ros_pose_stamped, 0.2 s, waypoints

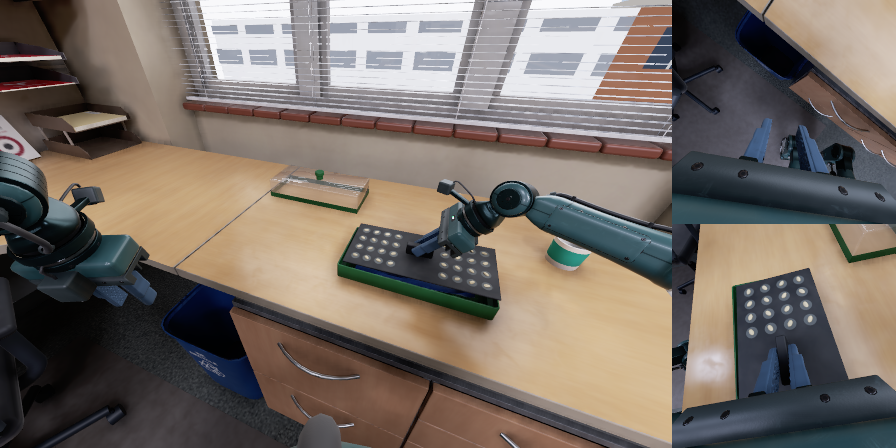R 545 -217 818, 31 55 -77, 91 -41 7, 14. L 380 292 887, 21 -1 -98, -1 -100 0, 35. Base. Head -3 36. Camera 117 -4 1202, 81 -4 -59, -5 -100 0
right_pose: {position: {x: 0.5450, y: -0.2170, z: 0.8181}, orientation: {x: -0.785, y: -0.520, z: -0.298, w: 0.155}}
right_gripper: {position: 0.0135}
left_pose: {position: {x: 0.3798, y: 0.2920, z: 0.8872}, orientation: {x: 0.994, y: -0.002, z: 0.108, w: 0.003}}
left_gripper: {position: 0.0345}
base: {forward: 0.0000, left: 0.0000, turn_left: 0.000}
head: {pan: -0.051, tilt: 0.627}

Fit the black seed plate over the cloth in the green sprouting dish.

right_pose: {position: {x: 0.5431, y: -0.2112, z: 0.8112}, orientation: {x: -0.788, y: -0.515, z: -0.302, w: 0.150}}
right_gripper: {position: 0.0003}
left_pose: {position: {x: 0.3802, y: 0.2915, z: 0.8875}, orientation: {x: 0.994, y: -0.006, z: 0.108, w: 0.001}}
base: {forward: 0.0001, left: 0.0002, turn_left: 0.000}
